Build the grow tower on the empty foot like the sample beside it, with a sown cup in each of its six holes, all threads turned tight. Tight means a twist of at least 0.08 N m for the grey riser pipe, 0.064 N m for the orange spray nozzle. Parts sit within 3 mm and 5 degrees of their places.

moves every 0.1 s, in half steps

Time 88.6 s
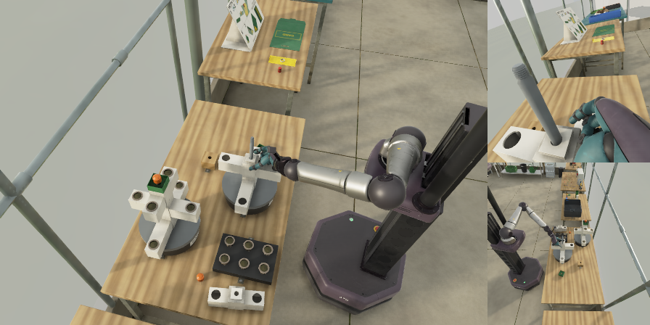C551 R517776473426565517524502597052t515501625i515593626m506544574r490540563l478539557e605700383

R569450485501498494500r500500502l501500502
R563456482502486496500r500500502
R550466481501474497500r500500502
R535476477502460499500l500500501
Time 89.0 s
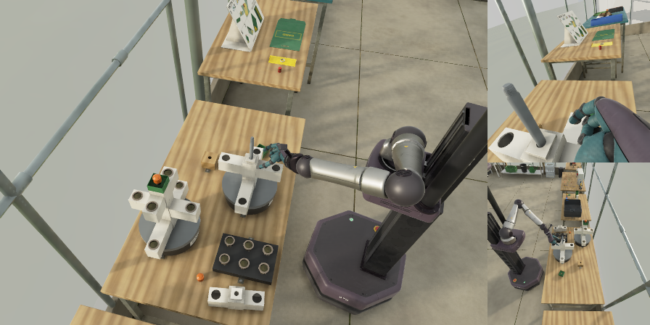C551 R527769470427567514519500598052t515501625i515593626m506544574r490540565l479539559e614693381

R524482474500454500500
R519488471500448500500
R514490467500448500500
R509492463500446500500e502476513
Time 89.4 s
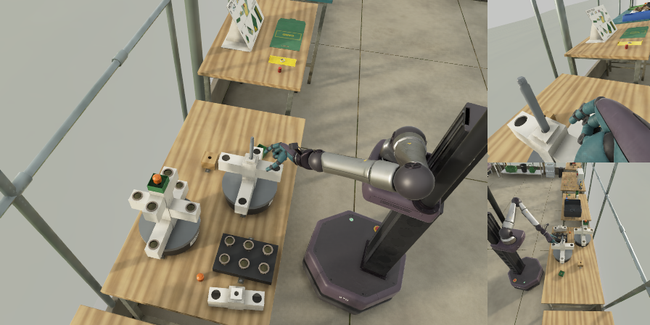C551 R530767465426567495493500600052t515501625i515593626m506544574r490540566l479539560e618686383

R506492458498448501500e497478514
R499494452498448501500
R496496447498448501500
R491500439499446503500
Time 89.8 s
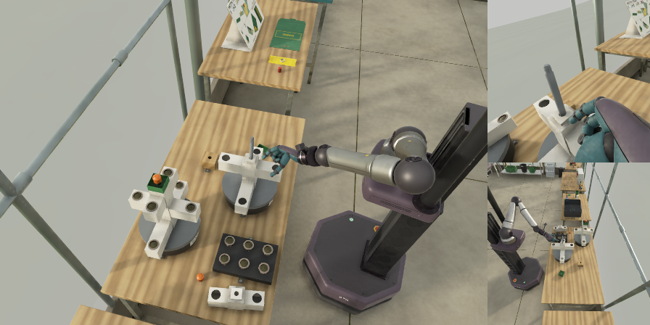C551 R530766457430567475466500594052t515501625i515593626m506544574r490540566l479539560e617683385

R485502431499446503500e482496509
R479506418499446503500e483504507
R471510406498448501500e485510503
R464518392498448501500e488516496
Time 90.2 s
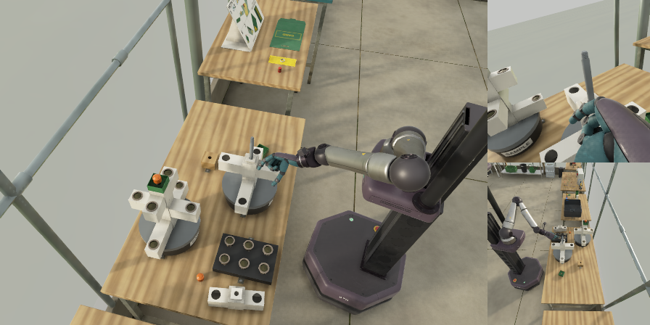C551 R527767445439566456441500581052t515501625i515593626m506544574r490540566l479539560e614683386

R461524380500450500500e490522492
R455532371500454500500e494528487
R453536368500460500500e498534482
R452542366498466501500e500540478
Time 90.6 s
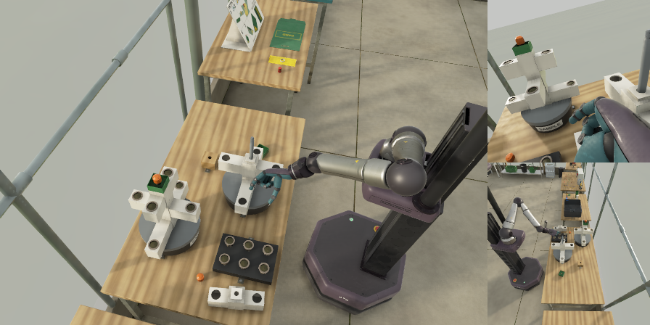C551 R521771425452566442423500564052t515501625i515593626m506544574r490540566l479539560e613687385

R453546365498470501500e501544476
R453550365500474500500e501548476
R454554367500478500500e501552476
R454558370500480500500e499558477
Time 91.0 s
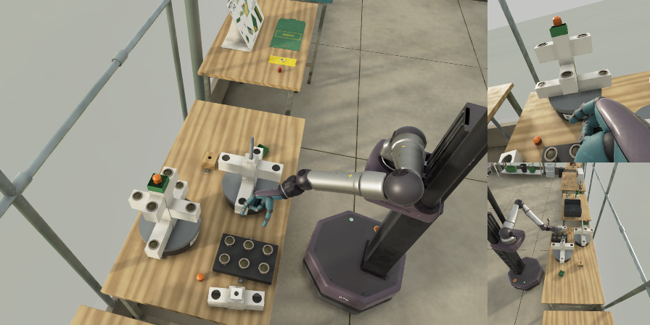C551 R513779404461566436414500551052t515501625i515593626m506544574r490540566l479539560e613694381

R457562370500482500500e496562479
R458566372500482500500e491566482
R459570374502480499500e482570488
R459576378502476499500e478572493
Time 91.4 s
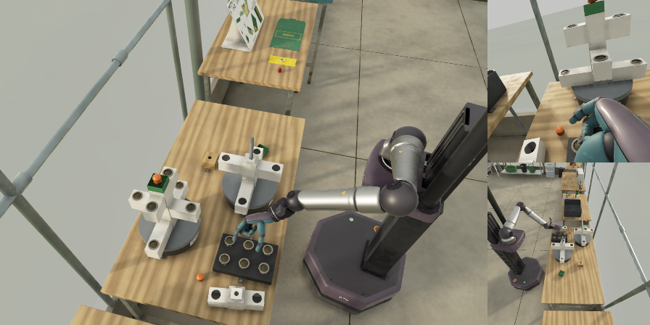C551 R506789384468566432409500542052t515501625i515593626m506544574r490540566l479539560e612704378

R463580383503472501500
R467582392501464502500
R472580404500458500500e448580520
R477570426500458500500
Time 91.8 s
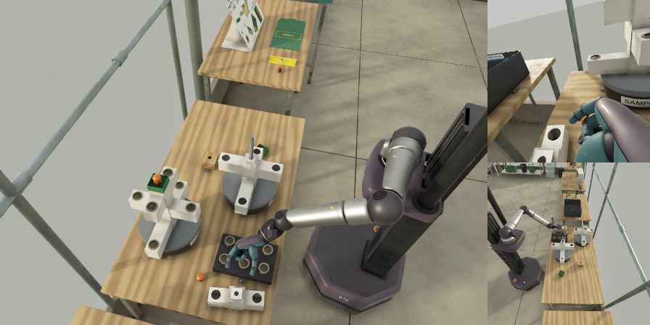C551 R501802366481567428403500526052t515501625i515593626m506544574r490540566l479539560e605716379

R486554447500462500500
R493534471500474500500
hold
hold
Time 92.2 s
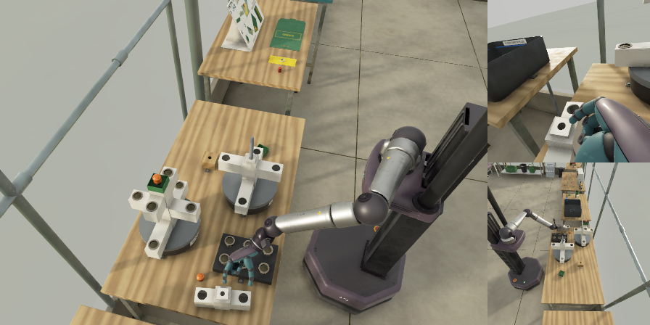C551 R499809359493567426400500510052t515501625i515593626m506544574r490540566l479539560e599723383

hold
R503498501
hold
R500498500
R486504497
R468512495498498501500
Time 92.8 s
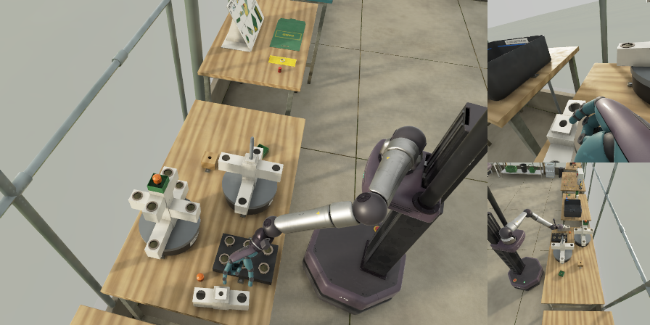C551 R499810359494567426400500509052t515501625i515593626m506544574r490540566l479539560e599723383

R448520491
R439526488
R437532485e457554543
R443536480e457562543
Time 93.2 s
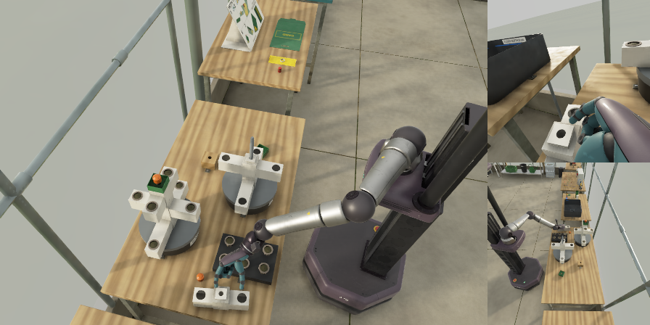C551 R490813357494567426400500508052t515501625i515593626m506544574r490540566l479539560e592729389

R459538479501500502500e472560533
R477536479
R490526485
hold
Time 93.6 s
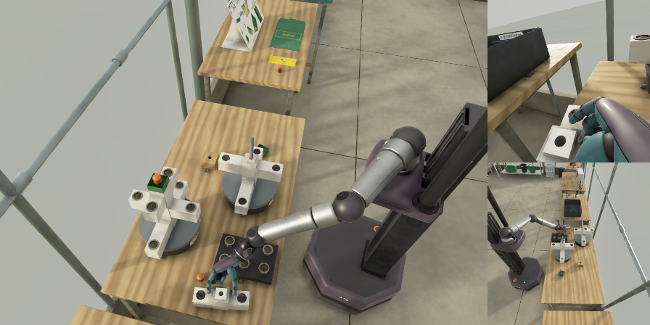C551 R485819353494567426400500507052t515501625i515593626m506544574r490540566l479539560e588737393

R501504497
hold
hold
hold
R503500501t500504500i500496500
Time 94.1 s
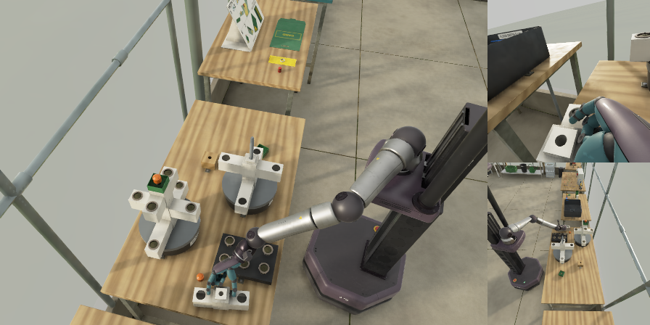C551 R485820353494567426400499508052t515501625i515593626m506544574r490540566l479539560e588738394

hold
R504500502i500496500
R504500502t500504500i500496500
Ri500496500
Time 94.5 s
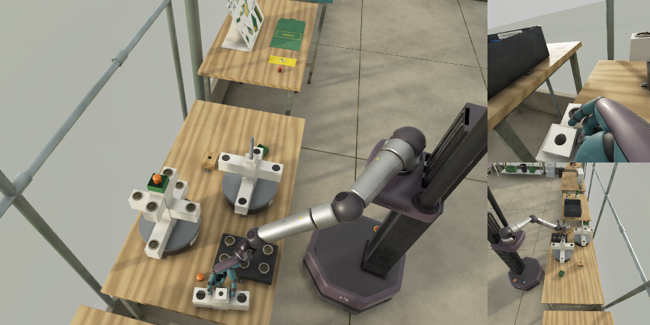C551 R485821353494567426400499508044t515506625i515587626m506544574r490540566l479539560e588738394

Rt500503500i500496500
Rt500503500i500496500
Rt500503500i500496500
Rt500503500i500496500
Rt500503500i500501500
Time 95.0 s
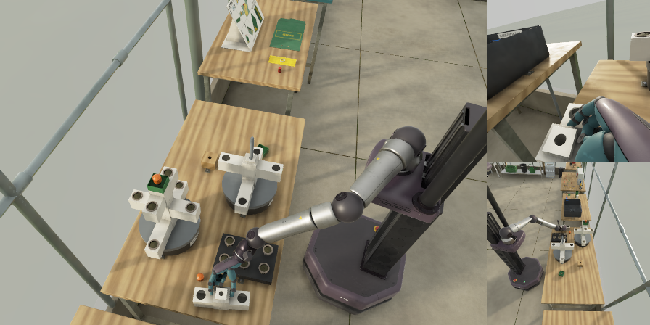C551 R485821353494567426400499508038t515510625i515582626m506544574r490540566l479539560e588738394

Rt500503500
Rt500502500i500496500
Rt501508499i501488499m500500498r500500498l500501498
R504488502t501515499i502482498m500500497r500500497l501500497
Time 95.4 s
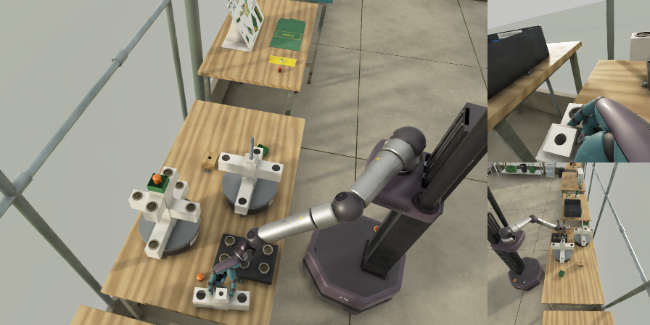C551 R485821353494567426400499508036t515511625i515581626m506544574r490540566l479539559e588738394

R506466508t501517498i502483498m500500497r500500497l501500497
R506436520500504500500t501519497i501482497m500500497r500500497l501501497
R507404539500512500500m500500497r500500497l501500497e522416471
R509380557500520500500m500500497r500500497l500500498
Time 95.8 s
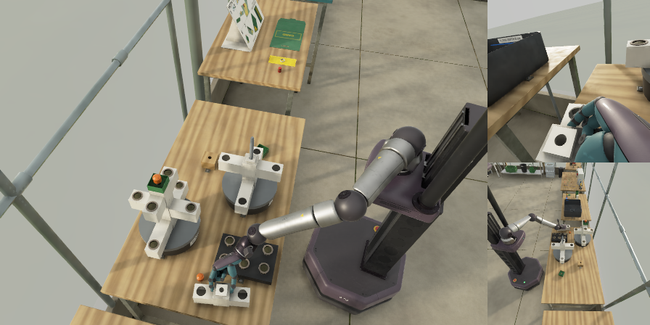C551 R485814355492567426400499510034t515512624i515580625m506544569r490540561l479540555e590731391

R511368567500528500500t502518498m500500497r500500497l500500498e540384466
R510362573500534500500e543384471
R512362576500536500500m500500497r500501497l500501498e546384479
R513362578500538500500e549382487
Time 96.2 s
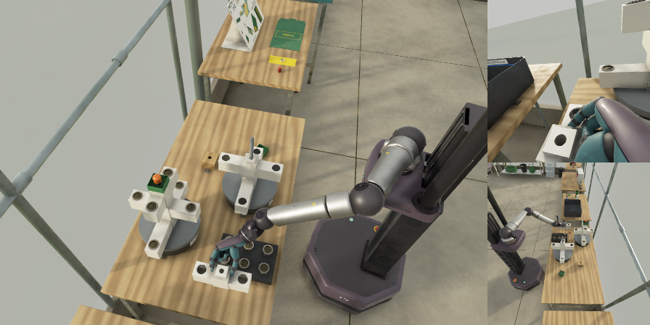C551 R486794366481567428403499525035t515512624i514579625m506544566r490540558l479540553e596713386

R514364579498540501500m500500497e549378498
R517366583500542500500m500501498r499501499l500501499e549378508
R518368584500544500500e550380517
R520370588500544500500e549380527
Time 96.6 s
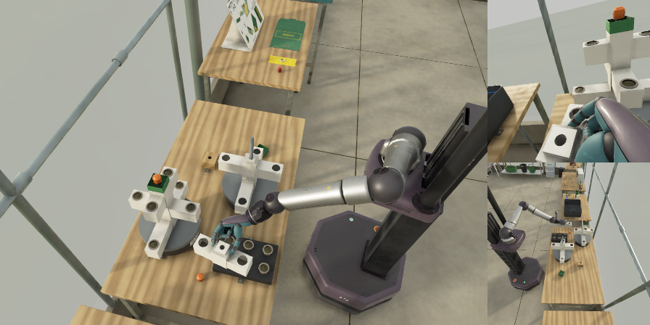C551 R487773378466567434411499546035t515512624i514579625m506545563r490542557l478541551e604695386

R521372589500546500500r500502499e548380540
R522374594500546500500e544380552
R526378596500546500500
R526382600500548500500
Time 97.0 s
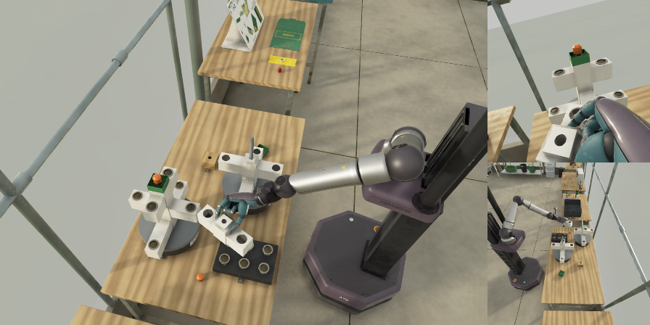C551 R489754393451567444425500566035t515512624i514579625m506545563r490543556l478541551e612676393

R530386603500548500500
R531392607500550500500
R534396609500550500500
R537402613500552500500e541432569
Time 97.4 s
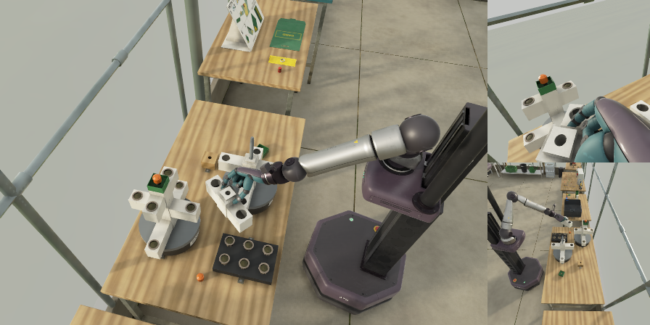C551 R493738409438566459444500583035t515512624i514579625m506545563r490543556l478541551e618661404

R539408616500552500500e539442563
R542416621500552500500e536452553
R544422624500552500500e533462543
R547432628500552500500t501519497
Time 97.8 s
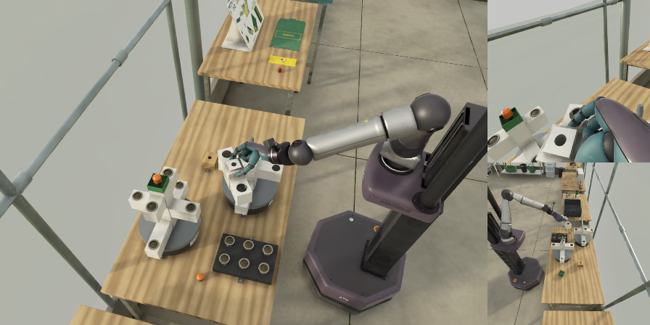C551 R498724428429566477469500595035t515512624i514579625m506545563r490543556l478541551e624653414

R551442630500550500500
R554454635500550500500
R555466636500550500500t501518498i503482497
R558480637500550500500
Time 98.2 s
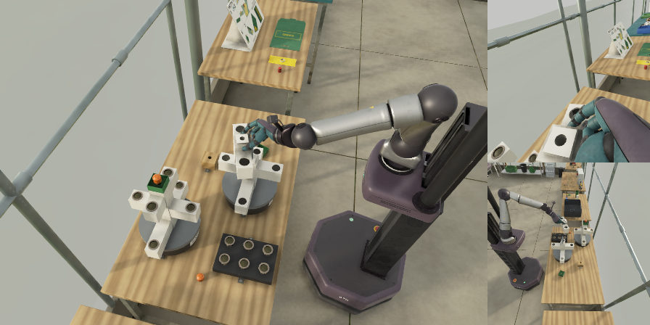C551 R506717449425567496495500600035t514512624i515580625m506545563r490543556l478541551e628649418

R557496635500548500500
R554512625500542500500
R544526603500532500500
R533528572500522500500
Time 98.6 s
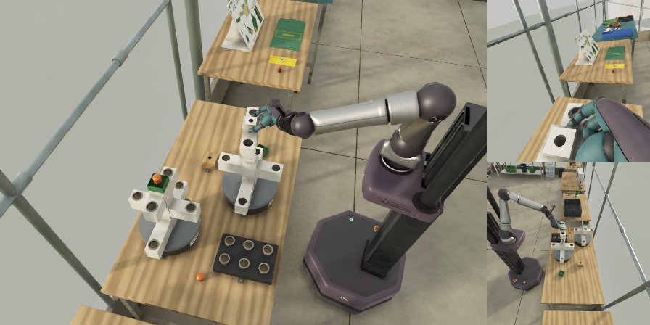C551 R513718469427567514518500598035t514512624i516579625m506545563r490543556l478541551e627649418

R519520540
hold
hold
hold
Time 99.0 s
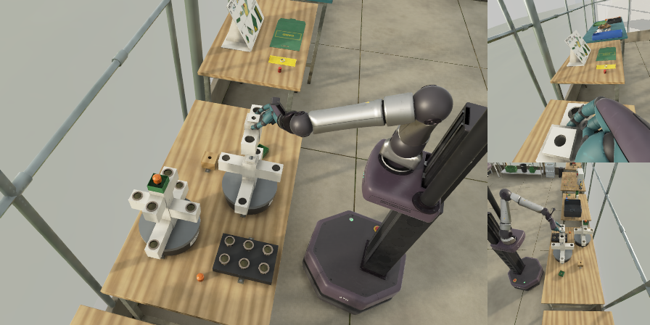C551 R515720474428567517523500597035t514512624i516579625m506545563r490543556l478541551e625650417

hold
Rt503519498
R503504501499502503500
R503514501496504505500
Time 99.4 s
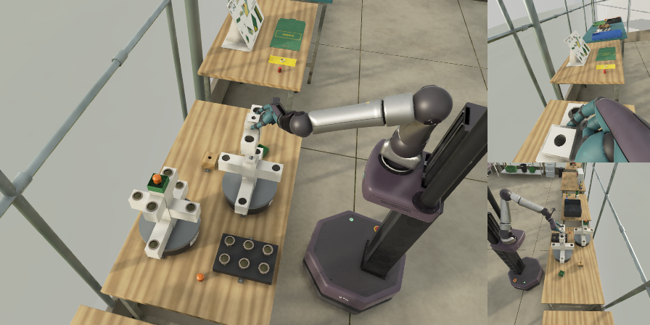C551 R515721474427566518524500597035t515512624i516579625m506545563r490543556l478541551e625650417

R502528499497506507500
R500536500
R503546501
R503558501e471538457
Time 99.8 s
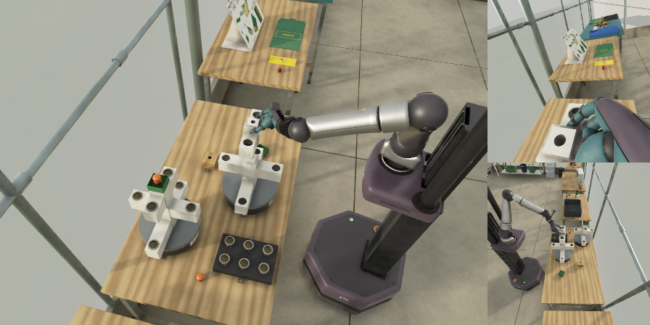C551 R515727474426565519526502597035t515512624i516579625m506545563r490543556l478541551e622653414

R503574501e464558435
R503594501e455584415
R503608501e451600408
R504610502e451608412
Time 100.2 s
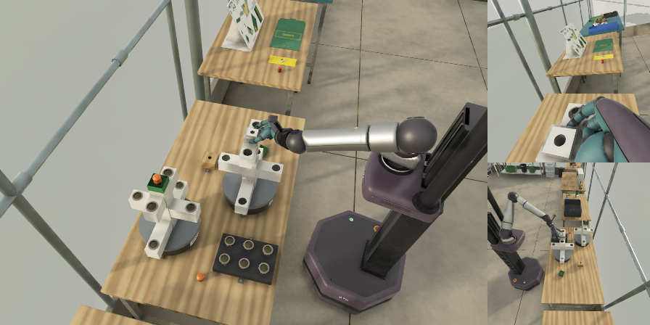C551 R515741474426565519526502596035t515512624i516579625m506545563r490543556l478541551e616664402

R504598502e458600430
R506574501498500501500e468578449
R506554501e479556466
R503536501e484542477
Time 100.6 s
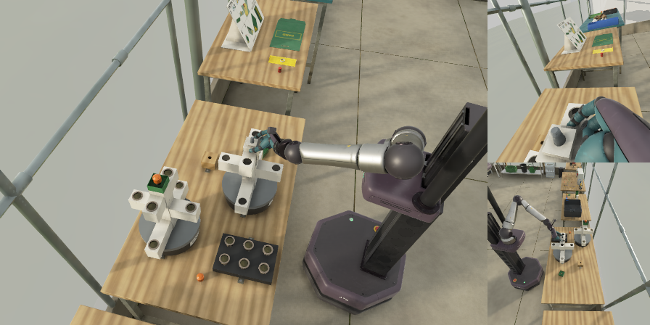C551 R515753474426565519526502596035t515512624i516579625m506545563r490543556l478541551e610677393

R503526501
Rt503519497i500483497
hold
hold
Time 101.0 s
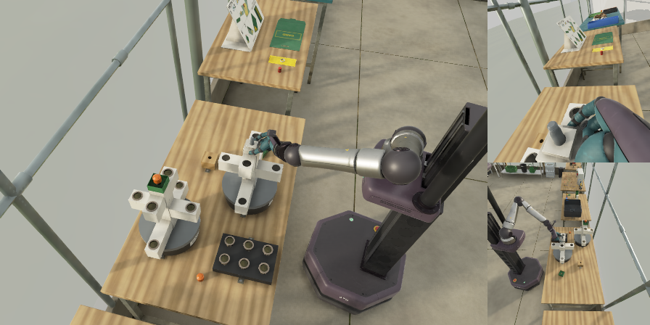C551 R515756474426565519526502596035t516512624i514580625m506545563r490543556l478541551e609681391

hold
R503500501500496500500
R503500501500494500500
hold
hold
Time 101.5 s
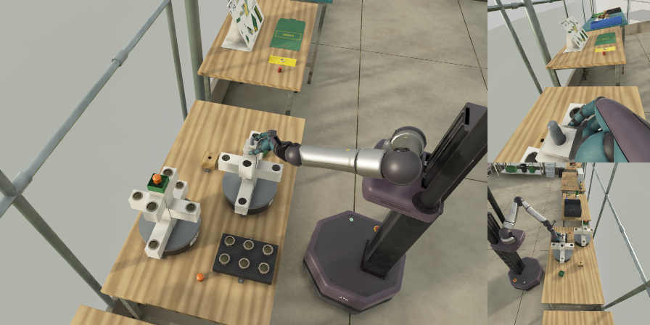C551 R515756474426565517524502597035t516513624i514580625m506545563r490543556l478541551e609681391

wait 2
Rt501509499i501491499
R501498502t500499500i500499500
Rt500498500i500502500
Rt500496500i500504500
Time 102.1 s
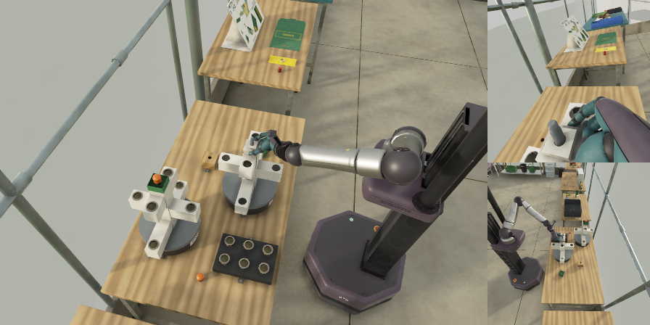C551 R515756474426565517524502597038t516510624i514582625m506545563r490543556l478541551e609681391

Rt500491500i500510500m500499503r500499502l500499502
Rt500490500i500511500m500499506r500500504l501497503
Rt500494500i501507500m500500506r500499504l501499505
Rm500500506r500497504l500499503
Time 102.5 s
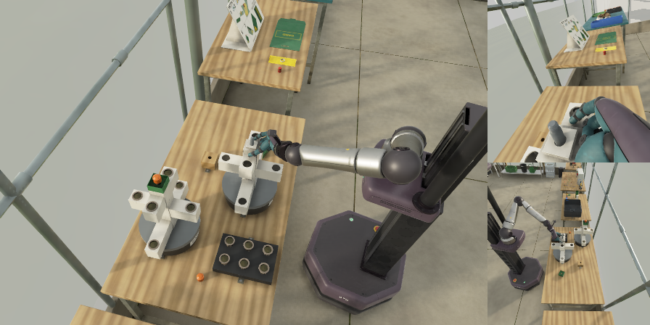C551 R515756474426565517524502597053t516501624i515592625m506544569r490542560l479539555e609681391

R506496501t499501500i500499500m500500505r500497504l500500502
R522486497i500499500r500499504l500500502
R540472492501498497500t500501500m500500502r500501503
R559458487r500500502l501500502
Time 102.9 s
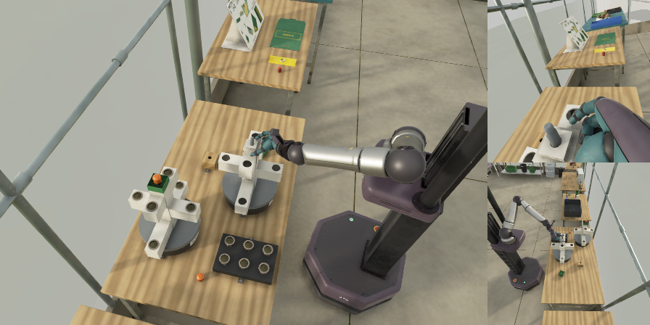C551 R518754473426565516523502597051t515502624i515592625m506544573r490541565l478539558e611679391

R570452489501496494500m500500501r500500502
R571460513502486496500l500500502
R565474540502474496500l500500501
R552492571501462497500
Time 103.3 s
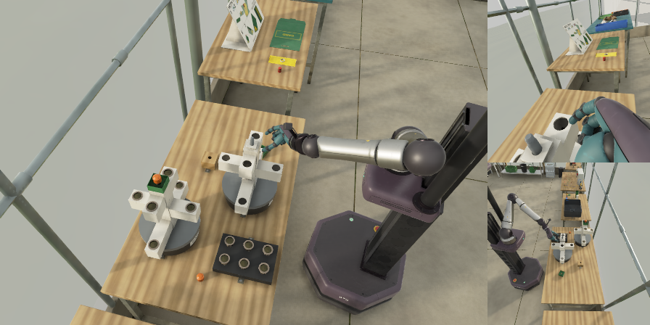C551 R528748475426567511515500599051t515502624i515592625m506544574r490540566l479539559e621672391

R538506590501454497500
R527516605499450498500
R520522609500448500500
R516530614500446500500e371500620
